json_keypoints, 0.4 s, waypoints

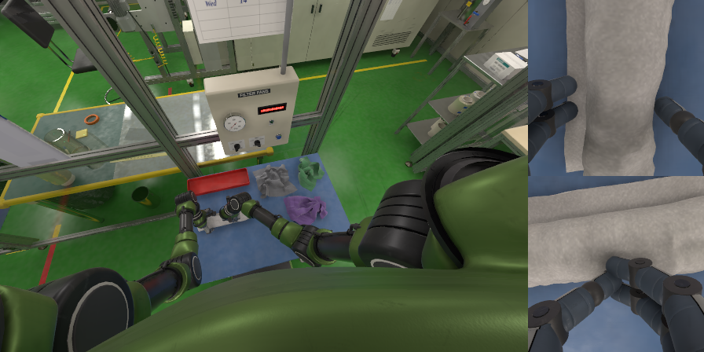R 378 91 857, 0 0 -100, 0 -100 0, 0, tips 0 -4 144, 12 1 146, -12 1 146. L 397 209 829, 7 -23 -97, -100 0 -7, 62, tips 0 40 145, 12 -39 146, -12 -39 147. Base. Camera 96 -14 1823, 45 -11 -88, -23 -97 0
{"right": {"points": [378.0, 91.1, 976.8, 378.1, 101.0, 856.8, 378.1, 81.0, 856.8], "thumb": [0.0, -4.2, 144.1], "index": [11.5, 0.9, 145.9], "middle": [-11.5, 0.7, 146.0]}, "left": {"points": [389.0, 235.8, 945.7, 356.1, 208.8, 826.3, 437.9, 208.8, 831.9], "thumb": [0.0, 40.1, 145.1], "index": [11.5, -39.1, 146.3], "middle": [-11.5, -38.7, 146.6]}, "base": [0.0, 0.0, 0.000]}

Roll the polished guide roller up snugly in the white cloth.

{"right": {"points": [377.8, 91.9, 973.0, 377.9, 101.8, 853.0, 378.0, 81.8, 853.0], "thumb": [0.0, 3.1, 140.9], "index": [11.5, -5.5, 143.0], "middle": [-11.5, -6.3, 142.8]}, "left": {"points": [389.1, 236.0, 945.5, 355.8, 209.0, 826.0, 438.4, 209.0, 831.7], "thumb": [0.0, 40.2, 145.1], "index": [11.5, -39.9, 146.3], "middle": [-11.5, -39.4, 146.6]}, "base": [0.1, 0.0, 0.000]}
